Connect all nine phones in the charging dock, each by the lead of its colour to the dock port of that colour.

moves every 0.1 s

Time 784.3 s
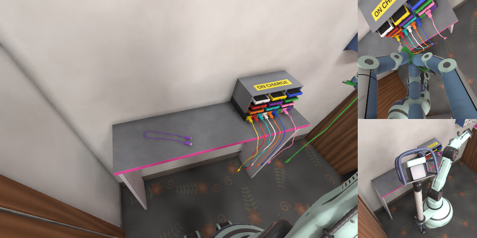C550 R648588359477587544558549435007t500478644i506497643m494497643e591527285 E485550

R499560500503510504500
R498561501503510505500
R498561502503510504500
R498561503503510504500
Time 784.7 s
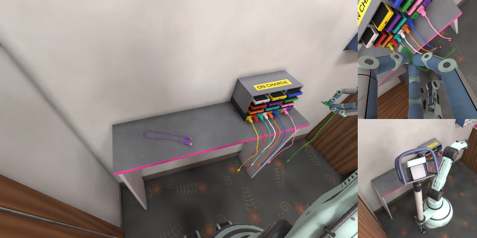C550 R648615360478583551544556430007t500478644i506497643m494497643e593529286 E485550

R498560504503510504500
R498560507503510503500
R496558511503509503500
R494557517503508503500
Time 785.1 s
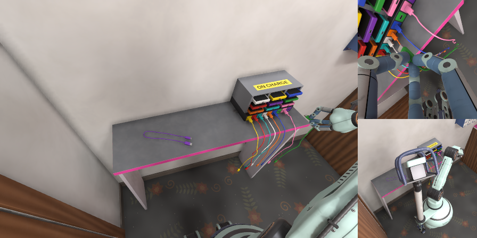C550 R646641364480579558531561427007t500478644i506497643m494497643e599537292 E485550

R492552526503507502500
R490546534503507502500
R490536538503506501500
R490527538502505501500
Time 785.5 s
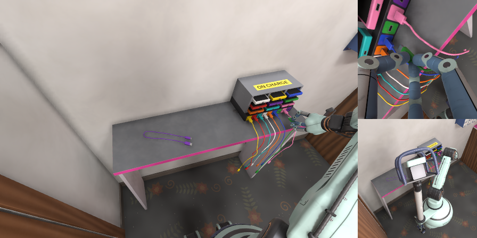C550 R643660379484576563522565427007t500478644i506497643m494497643e603550302 E485550

R491517534
R493509527501501500500
R496504515
hold
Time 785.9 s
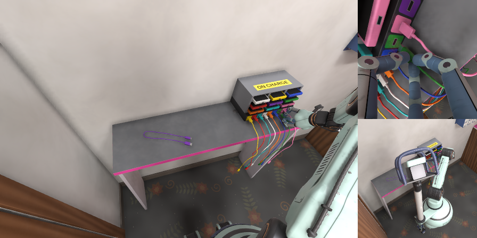C550 R640664388484576564520565427007t500478644i506497643m494497643e602556309 E485550

hold
hold
hold
hold
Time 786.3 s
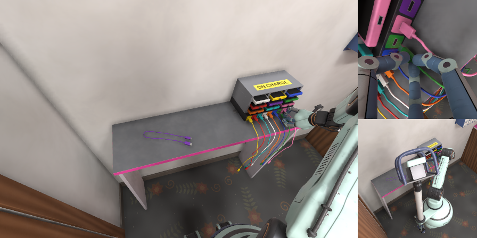C550 R640663388485575564520566427007t500478644i506497643m494497643e602556309 E485550

hold
hold
hold
hold
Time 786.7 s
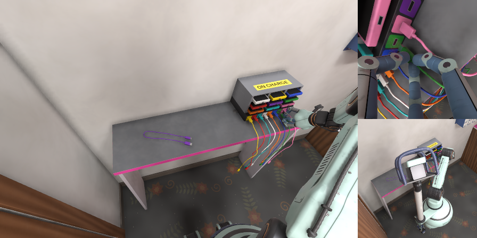C550 R640663388484575564520566427007t500478644i506497643m494497643e602556309 E485550

hold
hold
hold
hold
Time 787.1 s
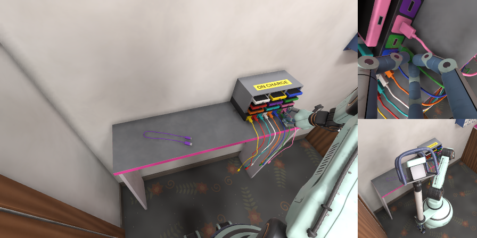C550 R640663388484575564520566427007t500478644i506497643m494497643e602556309 E485550

hold
hold
hold
hold
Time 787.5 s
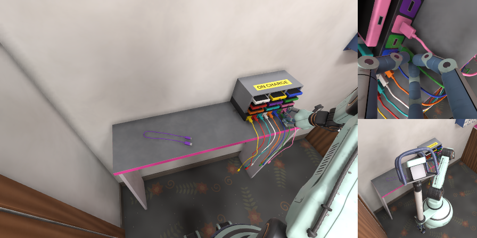C550 R640663388484575564520566427007t500478644i506497643m494497643e602556309 E485550

hold
R500500501
R499500503502500499500
R498501505504501499500
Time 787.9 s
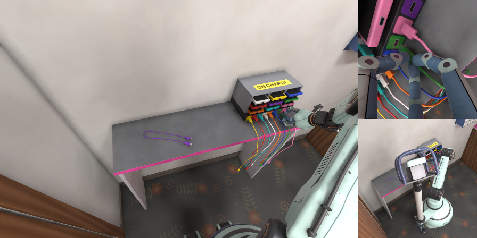C550 R640663389485574565520567429007t500478644i506497643m494497643e602556309 E485550

R499501506
R499501505
R499500504
R499500504
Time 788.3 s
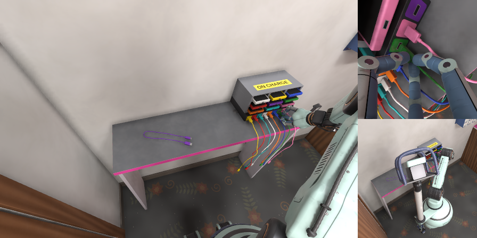C550 R639663391486573567520568429007t500478644i506497643m494497643e602557310 E485550

R500500504
R500501504
R499500504t500501501i494508499m506508500
R498500504i493508499
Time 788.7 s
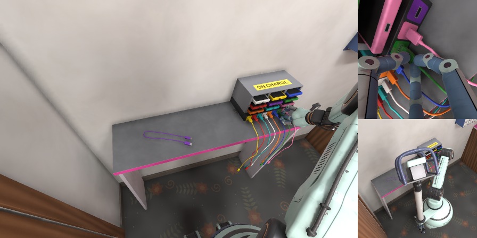C550 R639663393486573567520568429006t500478645i506501644m495501644e602557310 E485550

Rt500502502i492507498m508507498
Rt500501501i494501497m511504495
Ri496498498m507499497
Ri496497497m504497497
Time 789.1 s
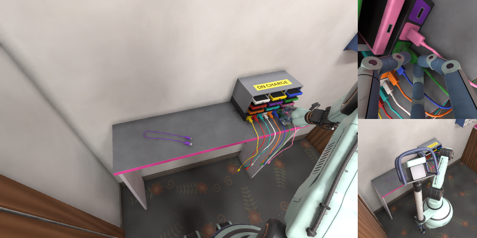C550 R639664393486573567520568429007t500480646i507504645m495505645e601557311 E485550

Rm503497498
Rt500501501i492495496m505495496
R500500500i490495495m507493495
R501500500t500502501i490495494m510492493
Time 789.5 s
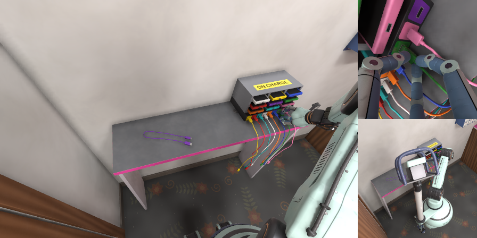C550 R639663393486573567520568430006t500479647i506502644m494502644e601557311 E485550

Rt500503501i488496493m511493492
Ri487497492m512495492
Rt500503501i493499497m509497495
Rt500503500i495500498m505499497
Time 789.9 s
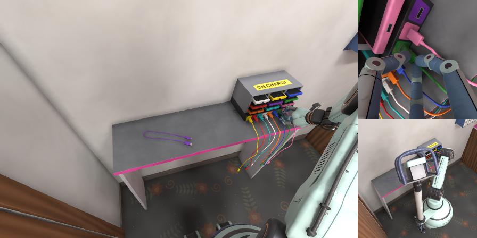C550 R639663393486573567520568430006t500479649i506502645m495502644e602557310 E485550

Ri496500498m504500498
Rm503499498
Ri493498496m507498497
R500500500500500500500i490497494m510497495
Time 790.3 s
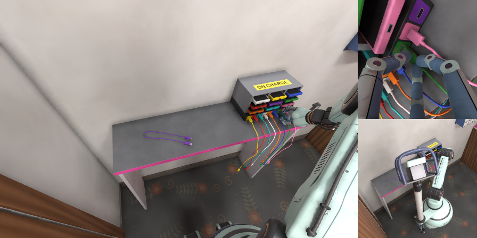C550 R639663393486573567520568430006t500480649i506503645m495503645e602557310 E485550

Ri488496493m512495493
Ri492497495m509496495
Ri495498497m505498497
Ri496499498m504499498
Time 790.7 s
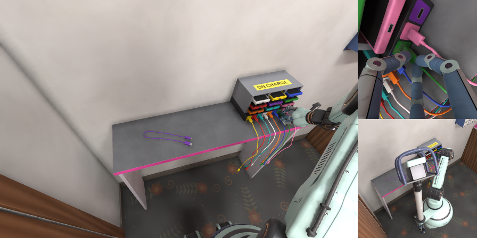C550 R639663393486573567520569430005t500480649i506502645m495502644e602557310 E485550

R500502501
R500503501i493498496m506498496
R500503501499500499500i490497494m509497494
Ri487496492m511496493
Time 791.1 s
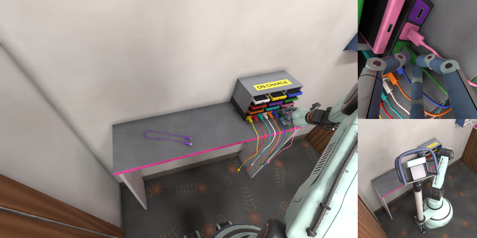C550 R639663393486573567521568430005t500480649i506502645m495502644e602557310 E485550

Ri491497495m508497495
Ri495499497m505498497
Ri496499498m504499498
R500503502m503499498
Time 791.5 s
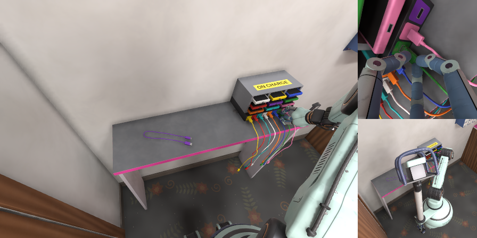C550 R639663393486573567521568430006t500480649i506503645m495503644e602557310 E485550

R499502504i494498497m506498497
R499502506500501501500i490497495m509496495
R498502507i488495492m511494493
R498502508501500500500i488494492m511493492
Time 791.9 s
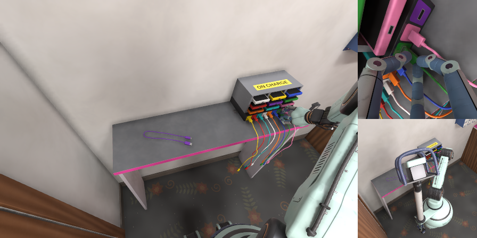C550 R639663394486572568519569430006t500481648i506504645m495504645e601558311 E485550

R498502509i493496496m511492492
R498502510i495497497
hold
Ri494494496
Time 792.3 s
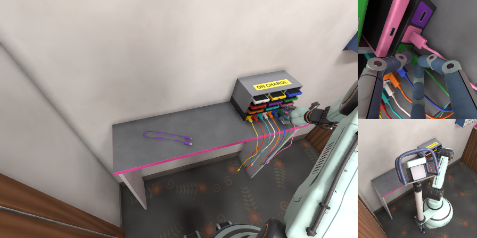C550 R639663395486572568520570431007t500482648i507506645m496506644e601558312 E485550

Ri491491494
Ri492490493
Ri492489493
Ri492488493m509492494
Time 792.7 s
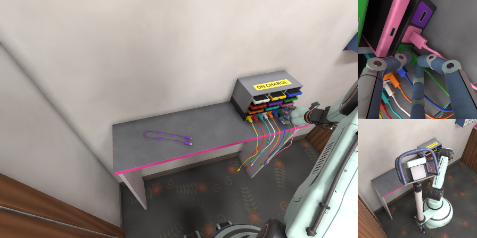C550 R639663395486572568520570431006t500481648i507504644m496505644e601558312 E485550

Ri488486491
hold
R497502509
R497502510i488486490
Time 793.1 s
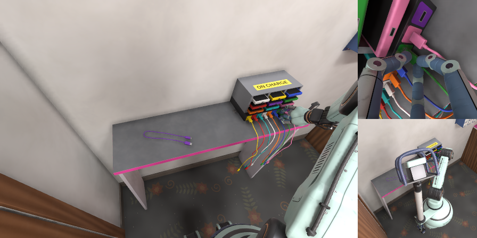C550 R639663395486572568519569431006t500481648i506503645m495504644e601558312 E485550

R497502510i487486489
R497502510i487486488
hold
hold
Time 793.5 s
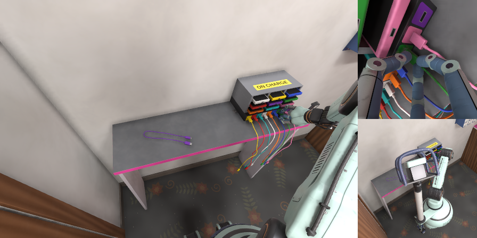C550 R639663395486572568519569431006t500481648i506503644m495504644e601558312 E485550

R497502510
R496502511
R497502510
R497502510
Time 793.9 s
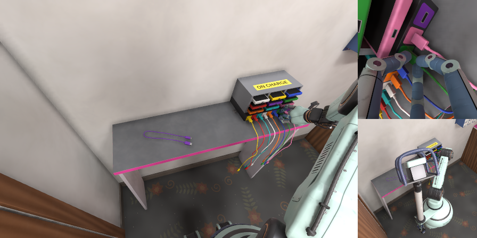C550 R638663396486572568520569431005t500480649i506503644m495503644e601558312 E485550

hold
hold
R498502506
R499502503
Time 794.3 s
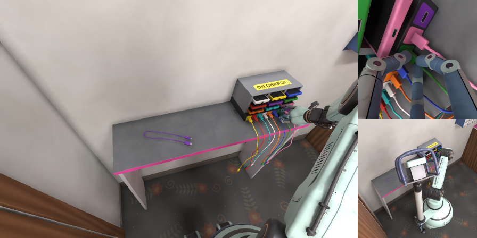C550 R638663395486572568519569431005t500480649i506502644m495503644e601558312 E485550

R499502503
hold
hold
Rt500493500i509506501m489507503
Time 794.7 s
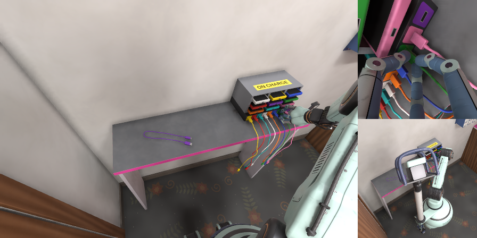C550 R639663395486572568520569431006t500479649i506501644m495502643e601558311 E485550

Rt500490499i508505499m490506501
Rt500488499i508505499
Rt500494500i511505500m487506503
Rt500496503i512506504m483508506
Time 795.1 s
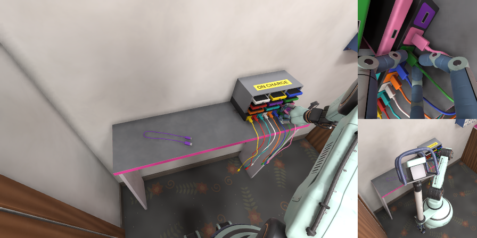C550 R638663396486572568520569431020t500474646i513505642m488506643e601558311 E485550

Rt500498505i505503504m481510507
Rt500501505i500500503m491505505
Rt500500504m502499500
Rt500498503i499499501m509495498
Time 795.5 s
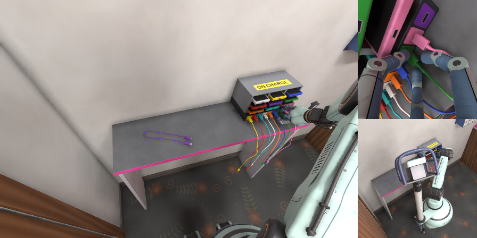C550 R638663396486572568520570431024t500477651i514506645m481510647e601558311 E485550

Rt500496500m509495497
Rt500495497m504497498
Rt500490497m501499500
Rt500491496m499500500
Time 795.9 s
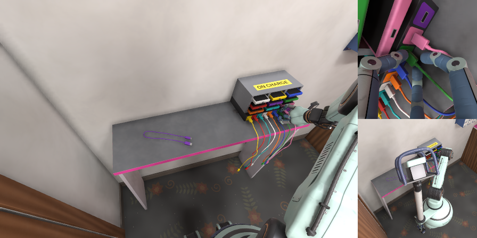C550 R638663395486572568520569431021t500474647i514506645m487507646e601558311 E485550

Rt500494497
Rt500497500m499500500
R500498499t500502504
R500491491t500502504
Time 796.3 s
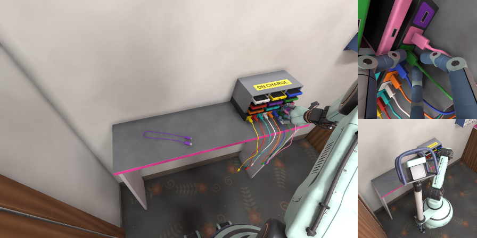C550 R638663395486572568520569431022t500472648i514505645m487507645e601558311 E485550

R496486484499497499500t500501502
R481485480497490495500i500501501
R467488480496483491500m500500501
R457492484496477488500i499502501
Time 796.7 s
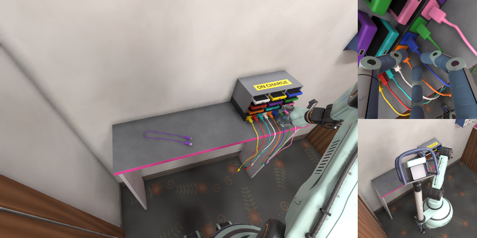C550 R628657386482576562539564433022t500473649i514506646m486507646e597548308 E485550

R455497488496474488500
R457498490496472488500
R460498491497472488500
R461498491498471488500m500501500
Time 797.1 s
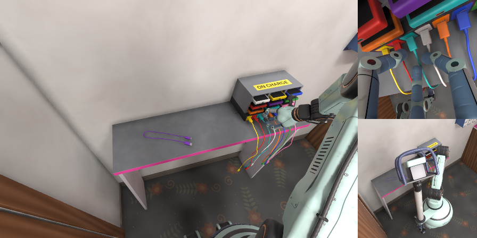C550 R610656381475583549574550454022t500473649i513508647m487507646e587541307 E485550

R463498492499471488500
R465499492499471489500
R467499492499472489500
R468499493500472490500
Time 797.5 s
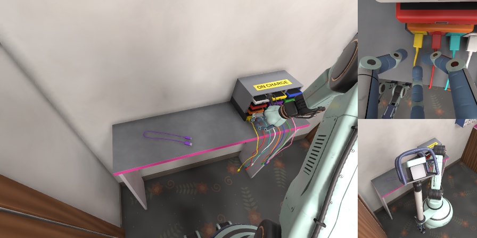C550 R594656377472589537594534491022t500473649i513508647m487508646e579537308 E485550

R468499493501471491500
R469499493501471491500
R470498494501472491500
R470499494501471491500
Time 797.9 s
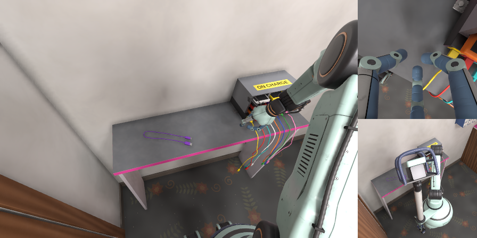C550 R580656374471592525592520533022t500473649i513508647m487508646e571534308 E485550

R471499493501471491500
R471499493501471492500
R471498493501471493500
R471499494502471493500
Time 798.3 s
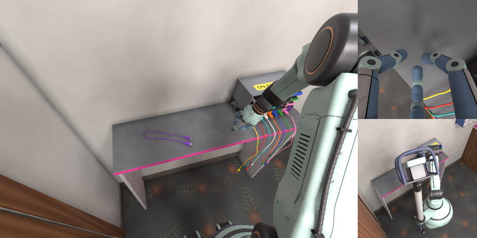C550 R568655371474595515571508570022t500473649i513508647m487508646e564532307 E485550

R471499494502471493500
R471499494502470494500
R472499493502470494500
R472499493501471494500
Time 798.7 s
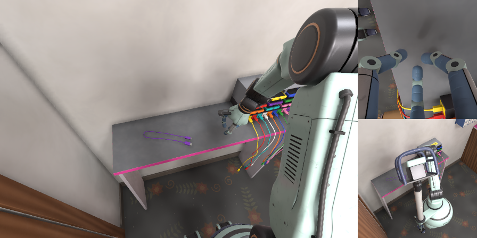C550 R555655367479598508533499594022t500473649i513508647m487508646e556530306 E485550

R471499494501471495500
R471499494502470495500
R471499493502470495500
R470499492502471496500
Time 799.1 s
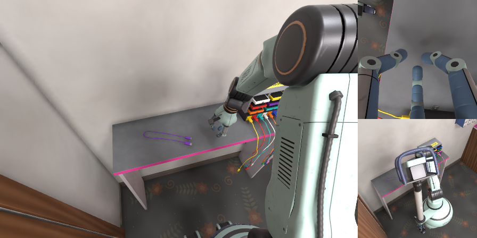C550 R542655364485599503488496599022t500473649i513508647m487508646e549529305 E485550

R470499493502471496500
R470499493502470496500
R468499493502470496500
R467499492502470496500
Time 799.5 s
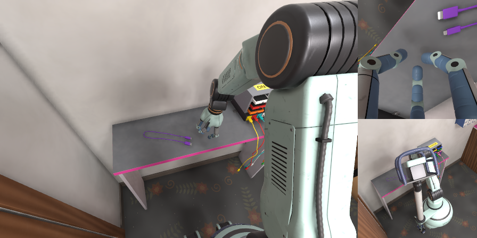C550 R528654361492600501445495583022t500473649i513508647m487508646e541528304 E485550

R467499492502471496500
R466500492502471497500
R464501491502470497500
R464503491501471497500
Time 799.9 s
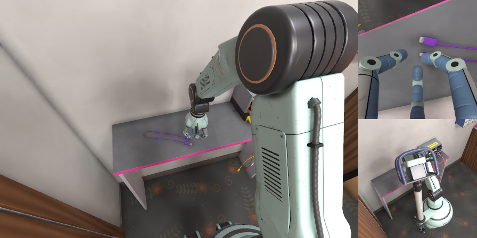C550 R513655357497600501414497550022t500473649i513508647m487508646e534528302 E485550

R467506491500475497500
R478513494500484498500
R489516498499492500500
R496510499
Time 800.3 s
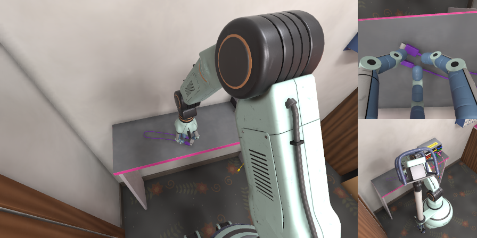C550 R505660355500600500405500531022t500473649i513508647m487508646e527531304 E485550

R499503500
hold
hold
Rt500494498
hold
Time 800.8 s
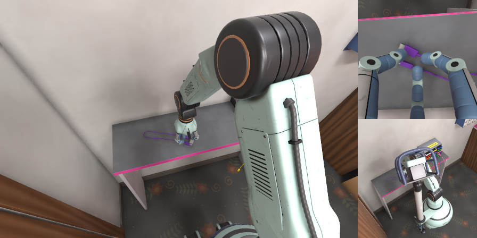C550 R505660355499600500405499531023t500472648i513508647m487508646e527531304 E485550

hold
hold
hold
Rt500501500
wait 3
R501506499
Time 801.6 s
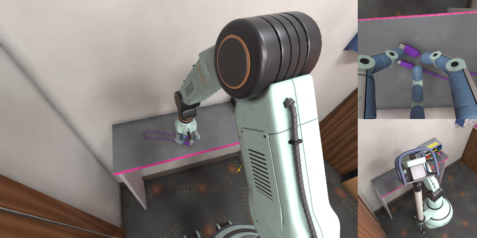C550 R505660355499600500405499531026t500468647i513508647m487508646e527531304 E485550

R502511498
R502511499
R501507500
R500505500
